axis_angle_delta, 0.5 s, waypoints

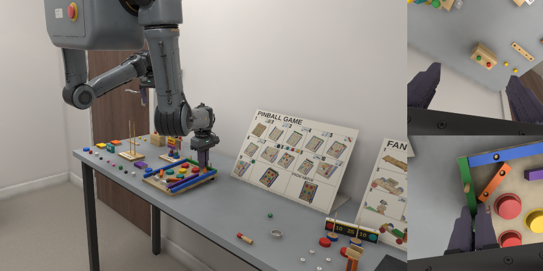R 403 -69 46, 7 0 -100, -100 0 -7, 9. L 434 302 251, 22 7 -97, -43 90 -4, 94. Base. Camera -486 -938 536, 68 67 -28, 71 -71 3

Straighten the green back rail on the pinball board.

right position: 0.0 0.0 0.1; gripper: 2.4
left position: 0.0 0.0 0.0
